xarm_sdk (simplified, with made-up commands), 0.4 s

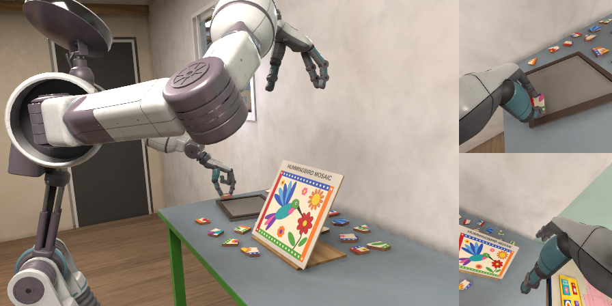R 648 -244 546, 0 0 -100, 100 0 0, 119, tips 21 -14 152, 30 130 154, 6 130 155. L 597 501 69, 2 -20 -98, -100 -7 -1, 15, tips 21 -34 153, 23 -84 155, 9 -56 78. Base. Camera 221 -1223 538, 23 96 -16, 97 -24 -6
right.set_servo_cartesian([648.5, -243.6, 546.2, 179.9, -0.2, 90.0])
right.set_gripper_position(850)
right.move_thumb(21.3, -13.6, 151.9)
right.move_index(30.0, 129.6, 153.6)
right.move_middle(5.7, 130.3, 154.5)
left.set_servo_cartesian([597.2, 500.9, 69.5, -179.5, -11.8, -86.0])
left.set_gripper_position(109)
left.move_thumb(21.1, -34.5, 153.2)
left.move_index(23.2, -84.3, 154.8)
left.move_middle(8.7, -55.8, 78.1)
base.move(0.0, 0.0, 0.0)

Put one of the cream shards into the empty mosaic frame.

right.set_servo_cartesian([648.4, -243.6, 546.1, 179.9, -0.2, 90.0])
left.set_servo_cartesian([599.9, 502.3, 56.3, -180.1, -11.6, -85.8])
left.set_gripper_position(1)
left.move_thumb(22.2, -42.9, 151.3)
left.move_index(24.1, -76.4, 153.0)
left.move_middle(8.7, -55.9, 78.0)
base.move(0.0, -0.1, 0.0)
